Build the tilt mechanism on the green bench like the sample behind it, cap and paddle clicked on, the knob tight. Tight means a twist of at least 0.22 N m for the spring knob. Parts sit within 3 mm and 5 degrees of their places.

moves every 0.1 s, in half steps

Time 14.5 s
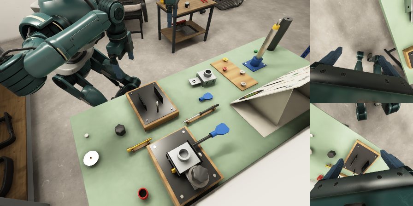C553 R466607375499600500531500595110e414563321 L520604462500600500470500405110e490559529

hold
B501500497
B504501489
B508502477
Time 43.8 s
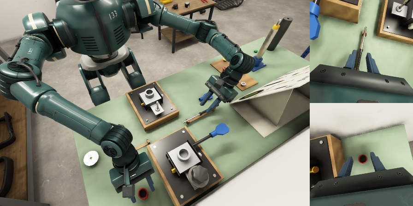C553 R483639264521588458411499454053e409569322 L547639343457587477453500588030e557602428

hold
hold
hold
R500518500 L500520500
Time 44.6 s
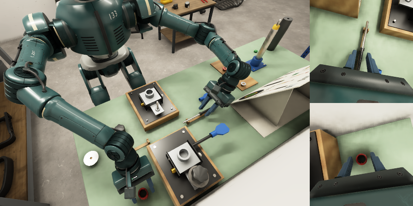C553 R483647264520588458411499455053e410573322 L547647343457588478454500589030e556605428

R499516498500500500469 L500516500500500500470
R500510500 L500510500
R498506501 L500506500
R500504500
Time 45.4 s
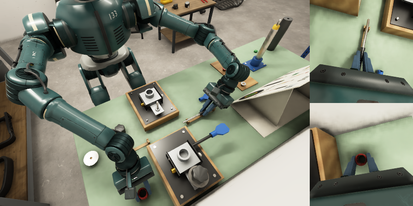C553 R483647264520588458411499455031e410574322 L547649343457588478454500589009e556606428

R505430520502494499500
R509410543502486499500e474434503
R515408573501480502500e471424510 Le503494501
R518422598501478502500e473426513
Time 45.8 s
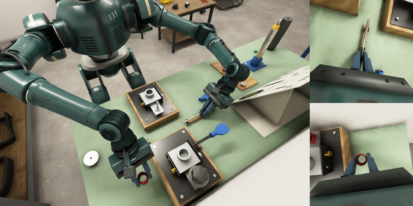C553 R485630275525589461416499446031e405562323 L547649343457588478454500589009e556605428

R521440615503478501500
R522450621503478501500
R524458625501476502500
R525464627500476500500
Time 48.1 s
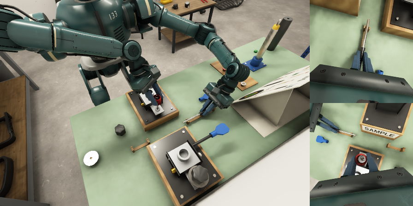C553 R498624341538588473445499417031e413542335 L547649343457588478454500589009e556605429

R500558500
R500542500e515516498
R500528500e512508500
R500518500
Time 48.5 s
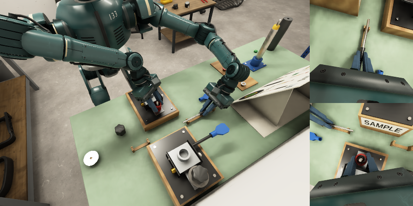C553 R498634341538588473445499417031e416546334 L547649343457588478454500589009e556605429

hold
hold
hold
R500504500500500500513
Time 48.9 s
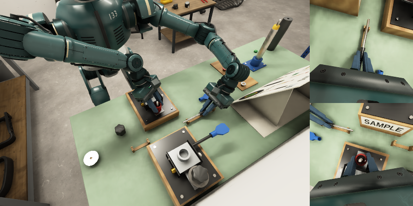C553 R498634341539588473445499417031e416547334 L547649343457588478454500589009e556605429

hold
hold
hold
R500496500 L500498500
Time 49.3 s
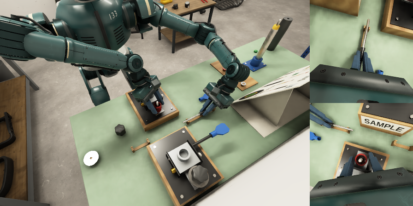C553 R498635341539588473445499417044e417547334 L547649343457588478454500589009e556605429

R500482500 L500484500
R499464498 L502468503
R496438498503504501500 L507452519
R489422493508508502532 L512446544
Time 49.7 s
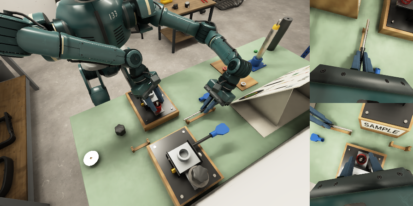C553 R498628341538589474444500417044e414544334 L547643345457588478454500589009e557603430

R462434474514518504500 L514448575
R431460453519528505500e424486482 L505456599
R408488438523536507500e414498476 L478470605
R400504431524540509500e412510473 L446480599
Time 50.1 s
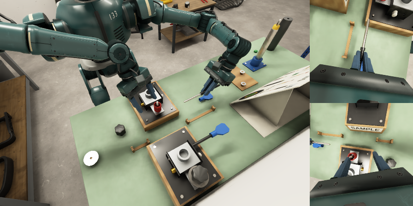C553 R485618332531593479430507429072e399541331 L547634363458588477454501589009e561598448

R399516430524540509500e416518475 L416494579499502503500
R398522428522542510500 L400506563
R399524430520542511500 L405520548
R400528431519542512500 L424528540
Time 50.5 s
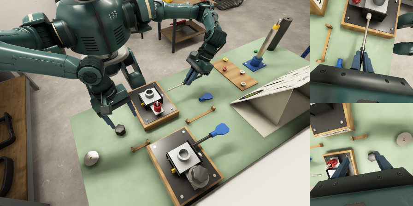C553 R464622318519597487412512454076e382545326 L530634376457588477454501589009e560594463

R400532431517542513500 L449528528
R402534432515542514500 L473522518501500502500
R404538431515542514500e450540490 L491512508
R407542436514542515500e459544489 L496506505
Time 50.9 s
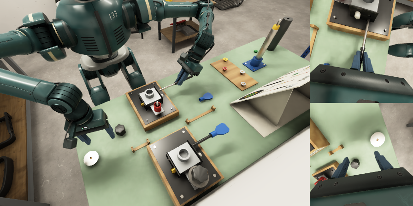C553 R444629304507600495401506484076e370552324 L522639381457587477454500589009e559593467

R423544448511536515500e468548489
R447542464507528512500e485538490
R473536481e496526493
R492526493
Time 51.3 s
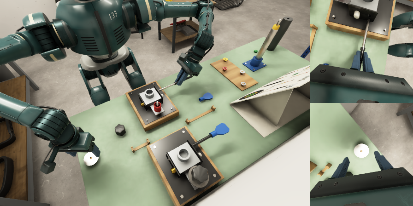C553 R431638296499600501400499505076e366560322 L522639381457587478454500589009e559593467

R500514500500500500500
R502508499
hold
hold
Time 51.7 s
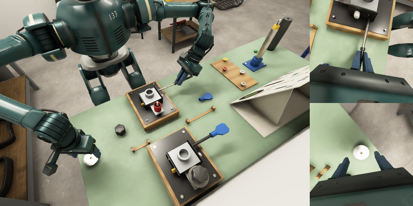C553 R431640296499600501400499505076e366561322 L522639381457587478454500589009e559593467

hold
R501518502 L495500496
R501538502 L489500493
R500544500499502498500 L484500493
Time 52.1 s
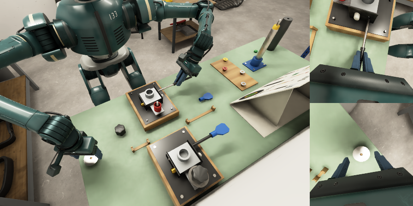C553 R431645296499600501400499505076e367562321 L521639380457587478454500589009e559594466

R502534499497502499500e499524494 L484500493
R500524500e497524495 L484500493
R500518500500500500470e500520496 L486500492
R499510498e499510498
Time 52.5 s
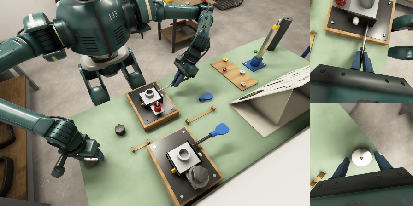C553 R431650296499600500400499506070e366567320 L518639378457587478454500589009e560595463

R500506500e497506499 L497498499
hold
hold
L500500500
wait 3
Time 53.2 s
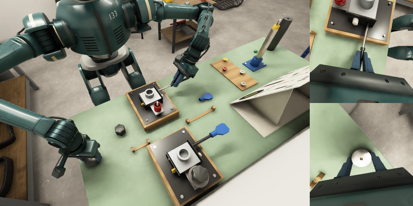C553 R431651296499600500400499506055e366568320 L518639378457587478454500589009e560595463

L477500488
L454500476
L441500470
L442500472e502520448
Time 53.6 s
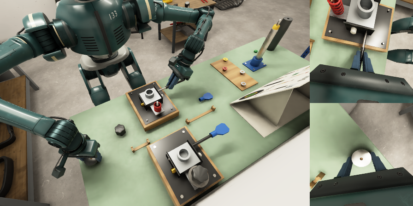C553 R431651296499600500400499506055e366568320 L510639374457587478454500589009e560599456

L451500475
L461500481
L471500487
L481500491
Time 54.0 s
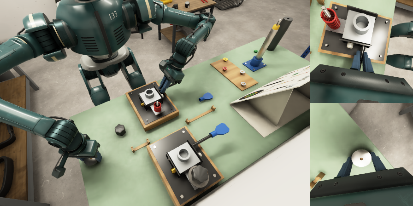C553 R431651296499600500400499506055e366568320 L501639370457587477454500589009e560602448

hold
hold
hold
L497502499500500500514
hold
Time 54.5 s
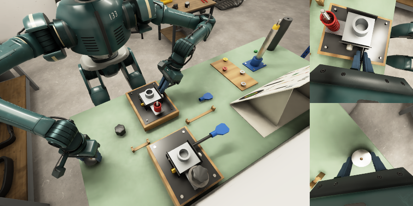C553 R431651296499600500400499506055e366568320 L501639370457587477454500589009e560603447

hold
hold
R500492500 L502490499
R500474500 L502474499
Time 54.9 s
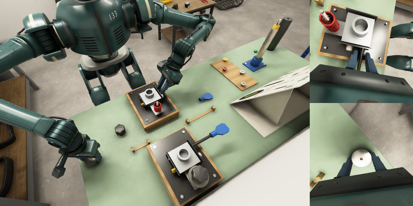C553 R431650296499600500400499506055e366568320 L500639369457587477454500589023e560603447

R511454507500496500500 L512462497499500503500
R534442522500490500500 L533456497
R560440544500484500500 L565464492498500504513
R581444559500480500500 L597478487498500504500
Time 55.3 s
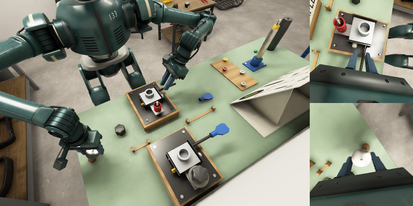C553 R438640300499600500400499499055e369563321 L507631368455586477454500589027e560599449

R595448567500478500500e576466500 L616494485497500506500
R601452570500478500500e585466503 L624504486497500506500
R602456572500478500500e590472508 L622512487496500505500
R602460575500476500500e590478512 L621520485498500504500
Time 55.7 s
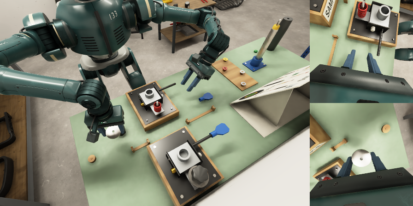C553 R458630315499600500401499484055e386557321 L532631366452584475454500589036e561597453

R603462574500476500500 L605528485498500504500
R604464576501476497500 L577534490498500504500
R604466576502476499500 L545534494
R604470576500478500500 L519530496
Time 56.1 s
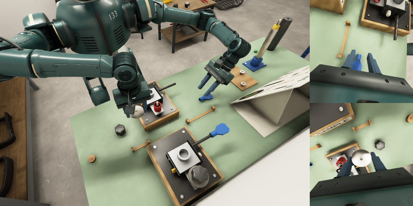C553 R480622330499600500406499467055e406554326 L549637364449582474454500589036e560600451

R595482567500480500500 L503524498
R576496555499484498500 L498514501
R548508535501488497500 L498506501
R521514516
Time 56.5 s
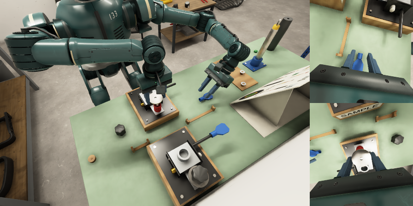C553 R496620342499600500410499456055e422555333 L549641364449582474454500589036e560601451

R505514501
R499510498
hold
hold
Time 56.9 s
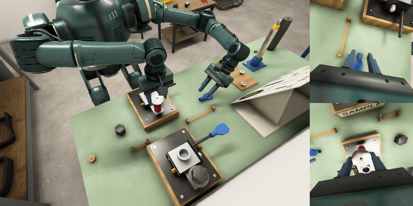C553 R497622342500600500411500455055e423556333 L549641364449582474454500589036e560601451

hold
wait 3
R501508497 L500518500
R500516496 L500536500
R500520496 L500542500
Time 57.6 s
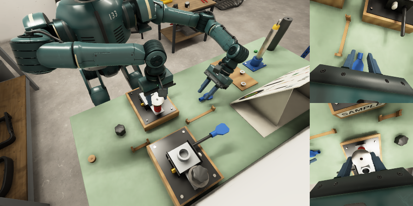C553 R497624342500600500411500455055e423557333 L549644364449582474454500589036e560602451

R499518498 L502532499500498500500
R500516500 L500522500
R500514500 L500516500500500500473
R500510500 L500510500
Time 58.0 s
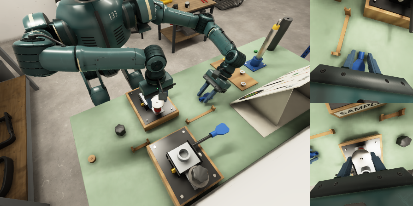C553 R497628342500600500411500455055e423559332 L549650364450582474454500589034e559603451

L500506500
hold
L500502500
hold
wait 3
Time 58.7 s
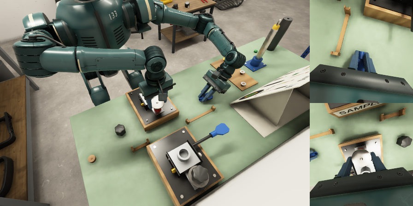C553 R497628342500600500411500455055e423559332 L549650364450582474454500589017e559604451

R500506500
R500512500
R500512500
R500508500
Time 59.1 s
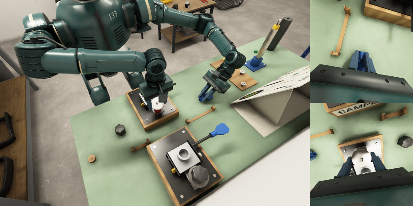C553 R497630342500600500411500455055e423560332 L549650364449582474454500589017e559604451

hold
hold
R500502500501500502513
hold
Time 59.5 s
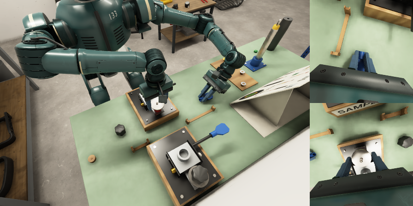C553 R496630342499600500411499455064e424560332 L549650364450582474454500589017e559604451

hold
hold
R502496499
R502482499
R500464500500496500500
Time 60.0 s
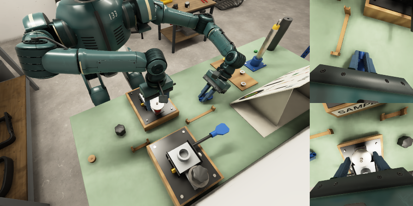C553 R497629342499600500411499455068e424560332 L549650364449582474454500589017e559604451

R488446495500482500500
R472442488500464500494
R440462473500440500500
R410494460500420500500e410494460
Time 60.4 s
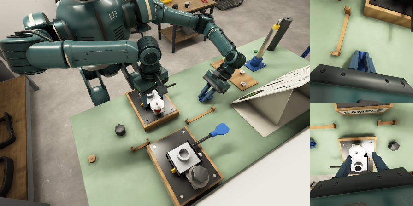C553 R491619339500600500424500434062e417555330 L549650364449582474454500589017e559604451

R393522451500410500500
R391540452500406500500
R396554457500406500500
R401560458500406500500
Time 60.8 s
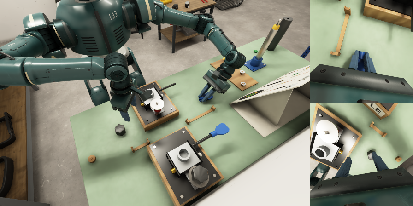C553 R468626330500600500480500402062e394560321 L549650364449582474454500589017e559604451

R424560468499420503500
R446558476499436503500
R474546487501464502500
R491532496500486500500e496512498
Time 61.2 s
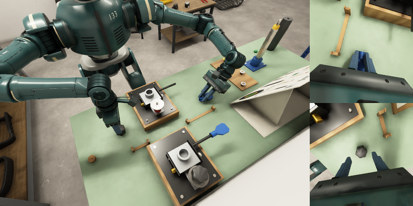C553 R456638324500600500525500403062e383568318 L549650364450582474454500589017e559604451

R500518500e504500500
hold
R502502499
hold
hold
R500500500
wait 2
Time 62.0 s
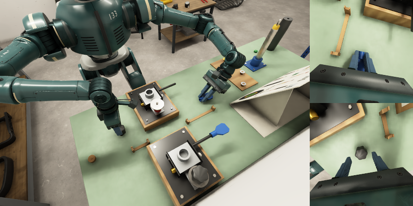C553 R456640324500600499527500404062e383568318 L549650364450582474454500589017e559604451

R500518500
R500536500
R500542500
R500534500
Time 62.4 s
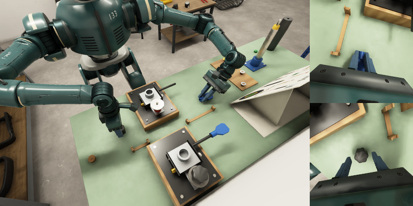C553 R456646324500600499527500404062e384571318 L549650364450582474454500589017e559604451

R500524500
R500516500502500499470
R500510500
R500506500
